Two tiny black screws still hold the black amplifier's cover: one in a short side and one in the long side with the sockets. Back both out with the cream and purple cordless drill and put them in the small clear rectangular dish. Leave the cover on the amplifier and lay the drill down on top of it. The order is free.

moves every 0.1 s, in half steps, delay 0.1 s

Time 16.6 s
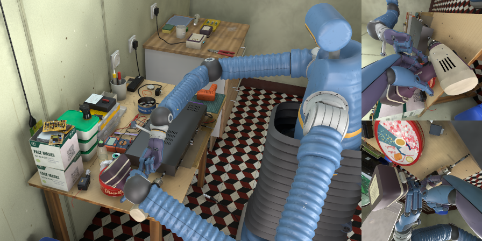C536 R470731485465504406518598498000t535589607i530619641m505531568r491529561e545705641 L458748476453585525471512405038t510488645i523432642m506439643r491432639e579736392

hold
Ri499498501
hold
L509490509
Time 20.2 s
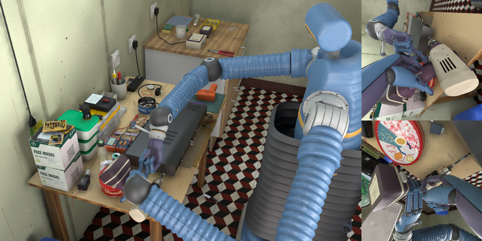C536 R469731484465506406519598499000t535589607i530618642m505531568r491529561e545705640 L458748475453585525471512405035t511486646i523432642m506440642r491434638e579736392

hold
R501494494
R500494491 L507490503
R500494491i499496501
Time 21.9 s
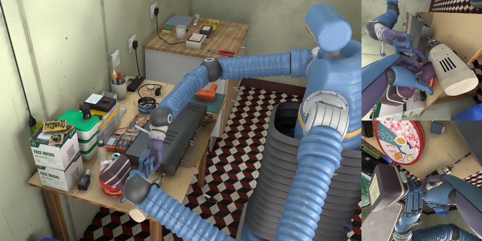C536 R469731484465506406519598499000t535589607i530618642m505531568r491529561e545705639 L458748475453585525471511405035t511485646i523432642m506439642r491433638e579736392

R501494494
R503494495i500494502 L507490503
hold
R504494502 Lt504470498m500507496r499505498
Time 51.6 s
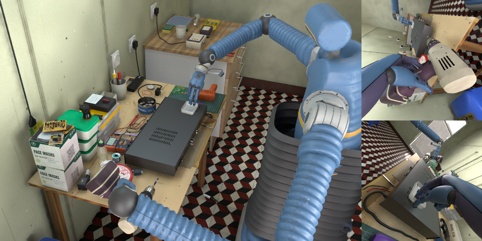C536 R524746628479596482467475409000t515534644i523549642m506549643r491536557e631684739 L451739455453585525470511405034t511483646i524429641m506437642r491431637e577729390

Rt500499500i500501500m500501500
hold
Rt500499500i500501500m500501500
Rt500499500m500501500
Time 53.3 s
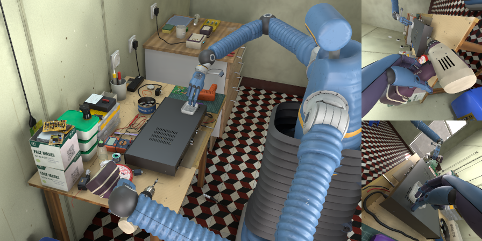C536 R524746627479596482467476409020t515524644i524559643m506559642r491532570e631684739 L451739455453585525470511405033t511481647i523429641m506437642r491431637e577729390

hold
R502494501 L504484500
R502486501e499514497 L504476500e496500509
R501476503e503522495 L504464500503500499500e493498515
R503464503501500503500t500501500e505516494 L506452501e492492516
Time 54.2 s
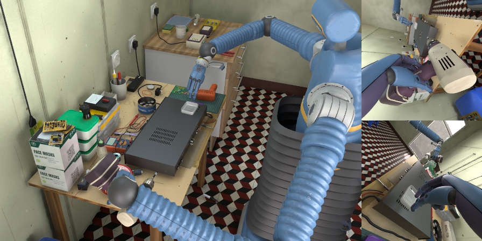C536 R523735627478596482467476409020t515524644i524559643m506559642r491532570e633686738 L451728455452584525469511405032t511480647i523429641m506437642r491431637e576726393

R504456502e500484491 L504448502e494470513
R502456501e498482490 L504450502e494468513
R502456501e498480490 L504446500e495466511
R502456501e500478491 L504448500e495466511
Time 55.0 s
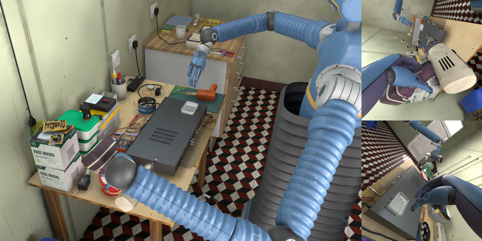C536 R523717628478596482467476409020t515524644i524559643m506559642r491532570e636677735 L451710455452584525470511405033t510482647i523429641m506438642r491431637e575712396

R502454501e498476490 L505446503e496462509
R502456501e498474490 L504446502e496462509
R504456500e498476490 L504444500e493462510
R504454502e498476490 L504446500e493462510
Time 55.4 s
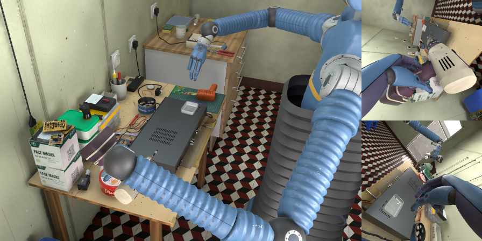C536 R523709628478596482467476409020t515524644i524559643m506559642r491532570e636672734 L451701455453584525469511405033t510482646i523429641m506438642r491431637e575704397

R504454502e498476490 L504444500e494460508
R504454502e498476490 L504446500e494460508
R504458502e496476489 L506448501e496462509
R504456502e496476489 L506448501e494462508
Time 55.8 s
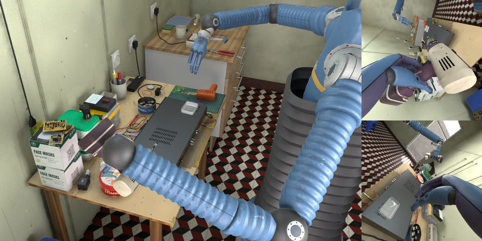C536 R523700628478596482467476409020t515524644i524559643m506559642r491532570e637666733 L451693455453584525469511405033t510482646i523429641m506438642r491431637e575696399

R504458502e496478489 L504448500e494462508
R504458500e496482489 L504448500e493462510
R502454501e494482489 L504446502502500496500e493462510
R502456501e494484489 L505448503e493462510
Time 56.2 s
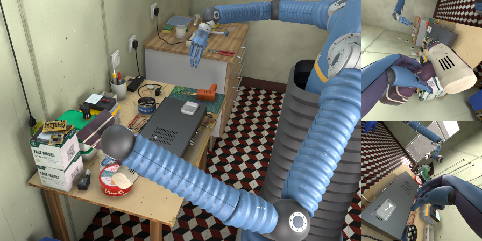C536 R524691627478596482467476409020t515524644i524559643m506559642r491532570e638661731 L451684455453585525469511405033t510482646i523429641m506438642r491431637e575688400

R504464502e497488488 L506454501e495466511
R504472502e497492488 L506460501e498470510
R504478502e497504488 L504468500e497484512
Re496514489
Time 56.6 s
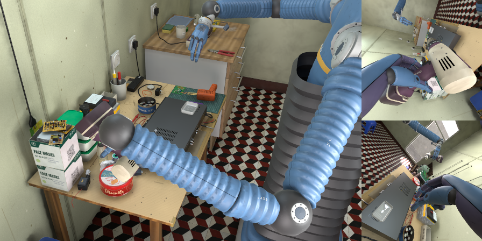C536 R523684627478596482467476409020t515524644i524559643m506559642r491532570e638658730 L451677455453585524470510405033t510482646i523429641m506437642r491431637e575680401

hold
hold
hold
R504494502498500499500
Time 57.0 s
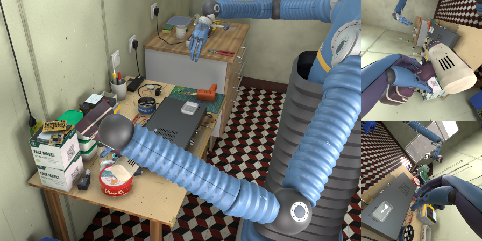C536 R523684627478596482467476409020t515524644i524559643m506559642r491532570e639659729 L450677455453585524470510405033t510482646i523429641m506438642r491431637e575680402

R504494502
R504494502500500500500t503502500i501504501
Rt531515498i503524504m501515506r500499506
Rt555541483i504562496m501548509r499506538
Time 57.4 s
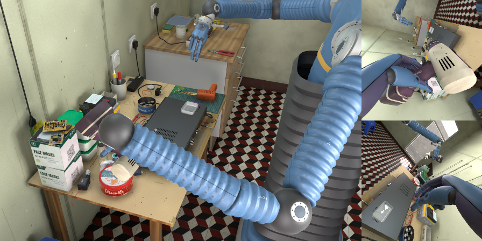C536 R524684627479596482467476409021t518525645i524562643m506560642r491532571e639659729 L451677455453585524470510405033t510482646i523429641m506437642r491431637e575680402

Rt554562463i503581478m499585493r494554568
Rt522570449i500568468m498583476r487612546
Rt499550458m498553473r491613503
Rt488526478i499514487r499566477
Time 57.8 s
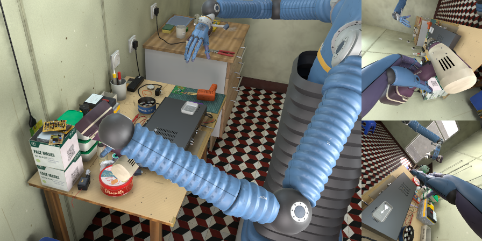C536 R523684627479596482467476409038t580601598i528653620m505656633r481617641e638659729 L451677455453585524470510405033t510482646i523429641m506437642r491431637e575680402

Rt488510494i500502498m499510490r502520485
Rt492499505i501491509m499481513r502500500
Rt490489515i502477520m500407522r504443522
Rt483481518i502471521m501367478r508384496
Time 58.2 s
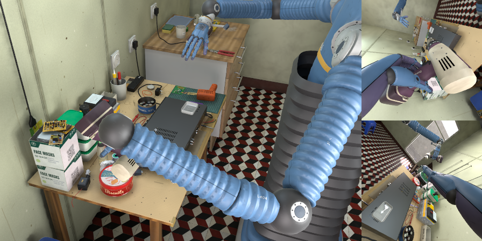C536 R523684627479596482467476409023t565614589i528652620m504652634r482651623e638659729 L451677455453585524470510405033t510482646i523429641m506437642r491431637e575680402

Rt473480514i501471517m501400429r508389443
Rt479487507m501462434r505443421
Rt488493502
Rt496496501m500500491
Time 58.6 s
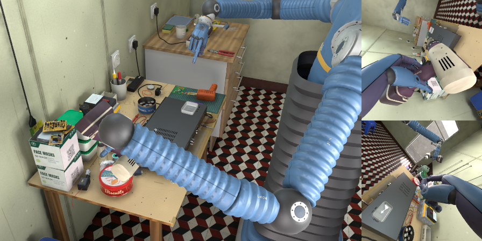C536 R523684627479596482467476409000t538593607i529620641m505530576r491528569e638659729 L451677455453585524470510405033t510482646i523429641m506438642r491431637e575680402

Rm500501493
Rr500500499 Le497492497
Le502472481
Le508456468
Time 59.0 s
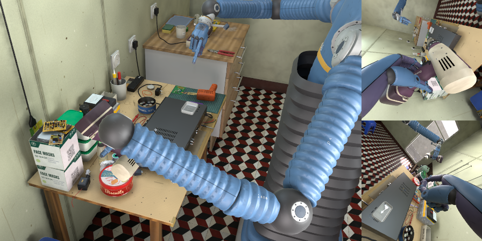C536 R523684627479596482467476409000t535590607i529619642m506530568r491529561e638659729 L451677455453585524470510405033t510482646i523429641m506438642r491431637e575679401

Le508448464
Le510442460
Le508440464
Le506440468
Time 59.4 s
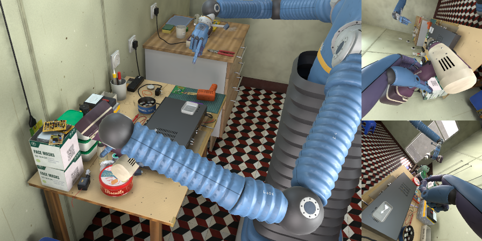C536 R524684627479596482467476409000t535590607i529619642m506530568r491529561e638659729 L451677455453585524470510405033t510482646i523429641m506438642r491431637e577670394

Le505440471
Le502446477
Le500450480
L506486501e499454484
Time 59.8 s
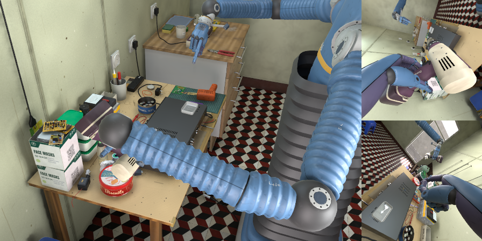C536 R523684627479596482467476409000t535590607i529619642m506530568r491529561e638659729 L451677455453585524470510405033t510482646i523429641m506438642r491431637e579657387

Le500458487
Le499458488
Le495460491
Le494462493
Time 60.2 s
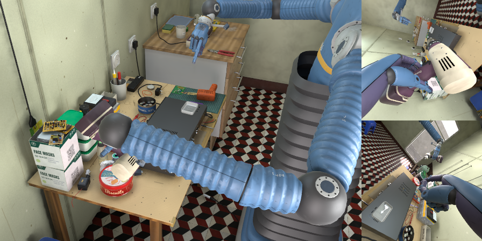C536 R523684627479596482467476409000t535590607i529619642m506530568r491529561e638659729 L451677455453585524470510405033t510482646i523429641m506438642r491431637e580647383

Le495470496
Le495472497
Le494478499
Le494478499
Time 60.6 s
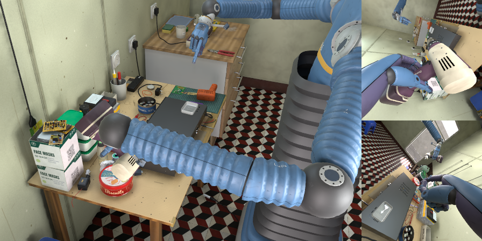C536 R523684627479596482467476409000t535590607i529619642m506530568r491529561e638659729 L451677455453585524470510405033t510482646i523429641m506438642r491431637e580638381

Le494480499
Le493486501
Le493486501
Le495488502
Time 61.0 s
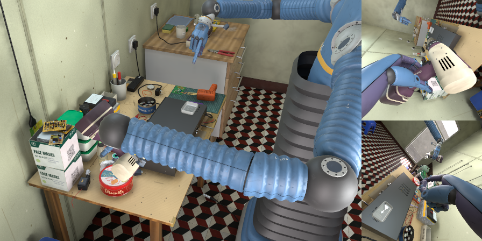C536 R523684627479596482467476409000t535590607i529619642m506530568r491529561e638659729 L451677455453585524470510405033t510482646i523429641m506438642r491431637e580632380

Le495490502
Le492490503
L504488500e492492503
Le492492503
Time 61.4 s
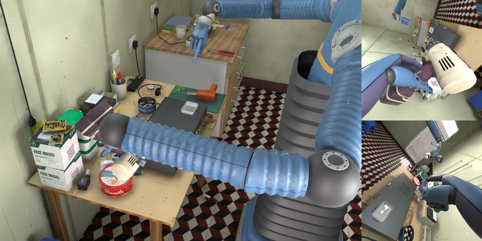C536 R523684627479596482467476409000t535590607i529619642m506530568r491529561e639659729 L451677455453585524470510405033t510482646i523429641m506438642r491431637e580628379

hold
Le492492503
hold
Le492492503
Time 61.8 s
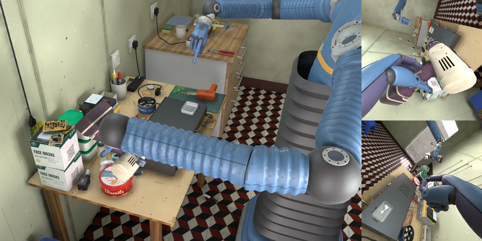C536 R523684627479596482467476409000t535590607i529619642m506530568r491529561e639659729 L451677455453585524470510405033t510482646i523429641m506438642r491431637e579626379

hold
Le496486500
Lm500509497e493486501
hold
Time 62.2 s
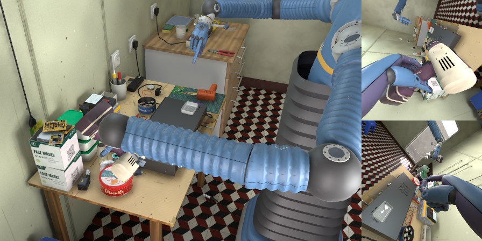C536 R523684627479596482467476409000t535590607i529619642m506530568r491529561e639659729 L451677455453585524470510405033t510482646i523429641m506438642r491431637e579624379

hold
Le495490502
Le490488502
hold
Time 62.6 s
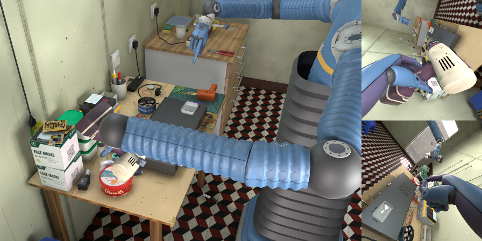C536 R524684627479596482467476409000t535590607i529619642m506530568r491529561e639659729 L451677455453585524470510405033t510482646i523429641m506438642r491431637e579621379

hold
Le495492502
Le493490501
L505486503
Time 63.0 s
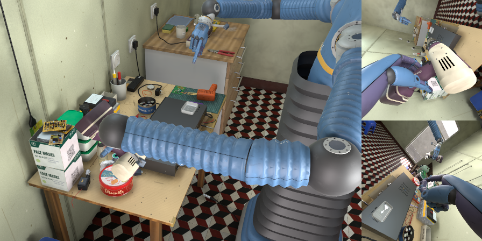C536 R523684627479596482467476409000t535590607i529619642m506530568r491529561e638659729 L451677455453585524470510405033t510482646i523429641m506438642r491431637e579620379

R504498502502504496500 L512490517503496497500
R506498501504506491500 L523496537503490497500
R507498499506510487500 L531498561501484498500
R508498497508512484500 L539500578501480498500
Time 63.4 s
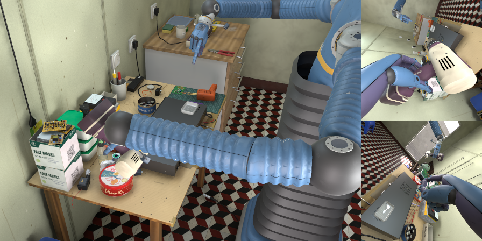C536 R524684627482597484463479409000t535590607i529619642m506530568r491529561e638658729 L453678460452585522474511404033t510482646i523429641m506438642r491431637e580618379

R508500497509516480500 L547502590503476499500
R507500499513518477500 L549504593503476499500
R510502498513518477500 L549504598503474499500
R510500498511518476500 L549506598503474499500e481498509
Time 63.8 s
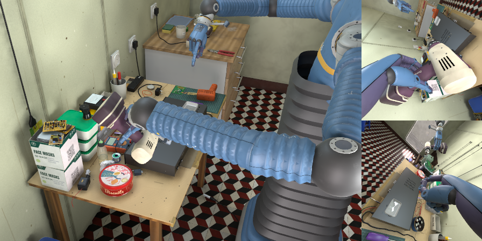C536 R526685627496600493451492413000t535590607i529619642m506530568r491529561e633655728 L461681478448585513491510401033t510482646i523429641m506438642r491431637e582618378

R510502498511518476500 L548506597503476499500e473498510
R507500499511518476500 L548502593503478499500e468500516
R508504497511518476500 L548506593503476499500
R508500497511518476500 L547504594504476500500
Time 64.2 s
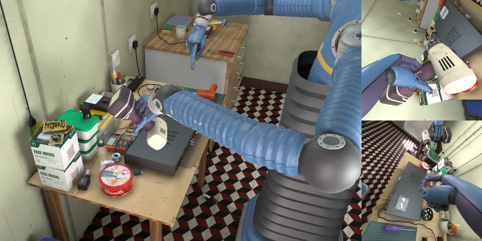C536 R528687627513599500440508421000t535590607i529619642m506530568r491529561e626653726 L470685496447585503508509401033t510482646i523429641m506438642r491431637e577618380

R510500498513518477500 L548504597504476500500
R510502498513518477500 L549504598504476500500
R508502497511520476500 L549504600502474501500
R507504499512520475500 L547506599502474501500
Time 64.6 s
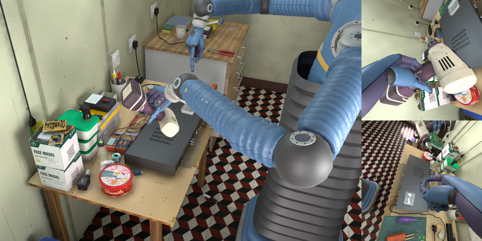C536 R530687627530595505432525430000t535590607i529619642m506530568r491529561e619650723 L479688515446584494525509404033t510482646i523429641m506438642r491431637e567622386

R507504499512518475500 L546506601504474502500e417536570
R509502500511518476500 L547506599504474502500e415538580
R512504499511518476500 L549506598504474502500e415544588
R510504498514518475500 L556510594503474499500e418550596
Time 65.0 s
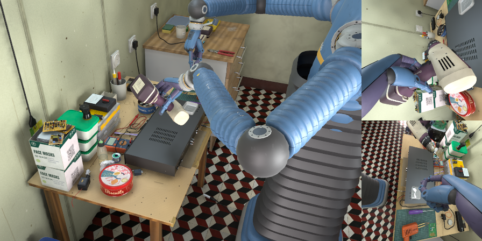C536 R532688626547588507430542443000t535590607i529619642m506530568r491529561e613648720 L488691535447583483543509410033t510482646i523429641m506438642r491431637e550629401

R509504500514518475500 L563516582502474501500e427550596
R510504498512518475500 L576526568504474502500e441554589
R509504500511520476500 L585530555504476502500t501476498i499519494r499505499e453558588
R509504500513520477500 L590534548502476501500e459564589
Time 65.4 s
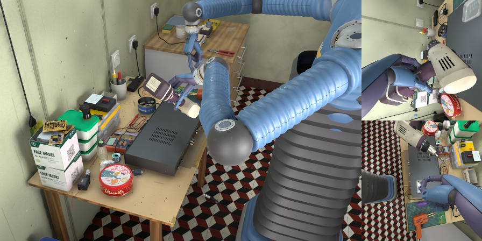C536 R534689626564577506433559456000t535590607i529619642m506530568r491529561e607647717 L501698550451583474560509420033t510482646i523429641m506438642r491431637e535640420

R511506501511518476500 L589534546502476501500e465570594
R511504501512518475500 L589534546502476501500e468566598
R511508496512518475500 L589536546502476501500e467556604
R511508490513518477500 L589536546501476503500e474562609
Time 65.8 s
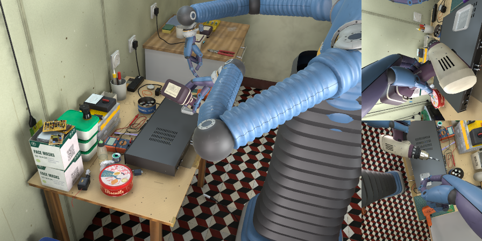C536 R537691626577564502439574471000t535590607i529619642m506530568r491529561e603647714 L519707558456583465572509432035t510484646i524429641m506438642r491430637e528653439

R513508486509516480500 L573526538501480503500t502473499i498518494e486558593
R510506487506510487500e484500486 L551514524502486501500e497544563
R509502486503506493500e487494490 L529504513504492502500e500524533
R509500486504504495500e488492492 L523502508504494502500
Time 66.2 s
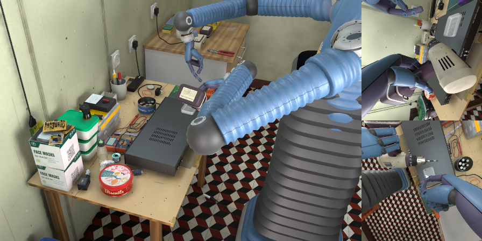C536 R539692623584554498447583481000t535590607i529619642m506530568r491529561e599647711 L532713564461582459581509442034t510483646i524430641m506438642r491431637e524664457

R509502486504504495500e490496493 L523502508503494503500
R506502487503504495500e490496493 L524502511503494503500
R505500489503504495500e488496492 L523500513e497508530
R507502490503504495500e488496492 L525498518504496502500e467452548
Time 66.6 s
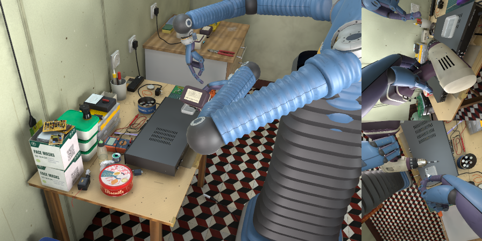C536 R540693620586550497450585484000t535590607i529619642m506530568r491529561e597646710 L536716566462582457583510445034t511483646i524429641m506438642r491431637e524669463

R509502486503506495500e489496490 L524500515504494502500e441392574
R510504483503508493500 L528504515504492502500t505472498i498515496m500508496r498505499e434356604
R512506479505508489500 L537508515504488502500e447364623
R514510475506508487500 L544510520504488502500e465382638
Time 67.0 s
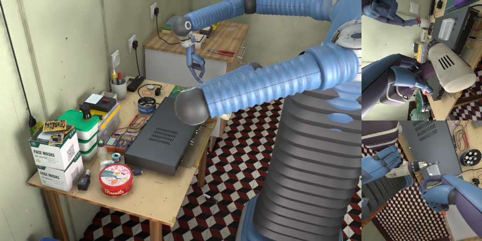C536 R541694617589546494454588488000t535590607i529619642m506530568r491529561e596645709 L541719569463582456585511449035t513483646i523428642m506437642r491430638e515651478

R514508474506510487500 L547512522504486502500e482408639
R518510466508514484500e476492480 L562518524502484501500e496422657
R521516455509516480500e471484478 L578524521502480501500e511438671
R524518449513518477500e470498470 L590524506504482502500e524452663
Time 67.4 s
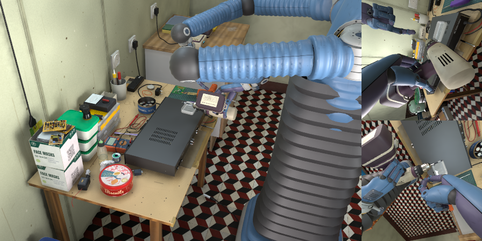C536 R544696611593536488464593496000t535590607i529619642m506530568r491529561e592645706 L552724573467582452590511458035t515482646i523427642m506436642r490431638e510631507

R524518449513518477500e477518469 L595518485504486502500e530468640
R524520447511520476500e479528468 L598514468502490501500e533480619
R524520447512520475500 L596514463502490501500e537492610
R527520446512518475500 L584520466502492501500e536512589
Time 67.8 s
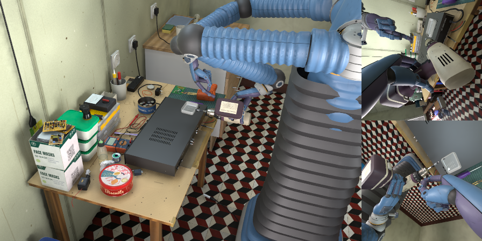C536 R549700600595521478480598508000t535590607i529619642m506530568r491529561e587647700 L572730569472581449593511466035t515482646i523427642m506436642r490431638e516624537

R531522444511518476500 L565530475503494503500e531530567
R535528439509516480500 L541534484e523542537
R540532433508512484500 L521530492502498501500e514538513
R545546441507508490500 L511518496e505522503
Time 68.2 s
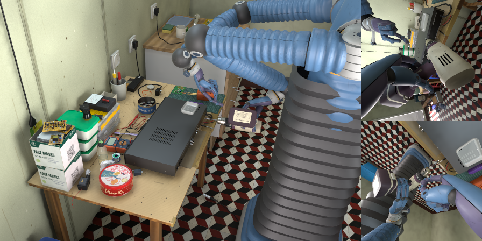C536 R555705588594507468498599516000t535590607i529619642m506530568r491529561e585653695 L583737565473581448595512470035t515482646i523427642m506436642r490431638e523630551

R545554455504506495500 Le502510501
R543556474
R536550484 L502488501
R528542491500500500500
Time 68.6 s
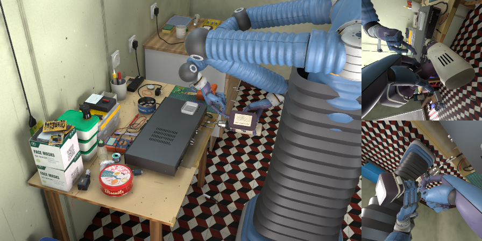C536 R564716579593504465502598518000t535590607i529619642m506530568r491529561e585661691 L583740564474581448595511470035t515482646i523427642m506436642r490431638e523633551

R521532492
R512518492
hold
hold
